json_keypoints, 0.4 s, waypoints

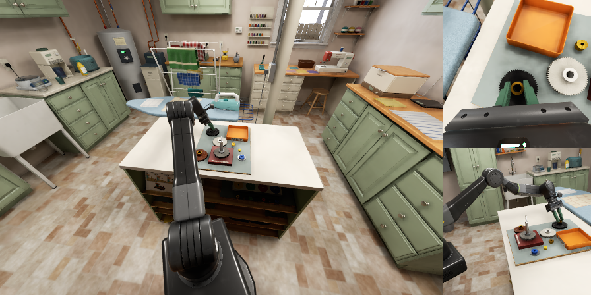R 772 -277 60, -4 -50 -87, -100 8 0, 27. Camera -88 -30 669, 70 -26 -67, -35 -94 0
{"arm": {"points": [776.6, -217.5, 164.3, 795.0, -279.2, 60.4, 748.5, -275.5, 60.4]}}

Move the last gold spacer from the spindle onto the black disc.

{"arm": {"points": [775.6, -218.6, 155.5, 803.6, -280.0, 51.0, 738.2, -274.9, 51.0]}}
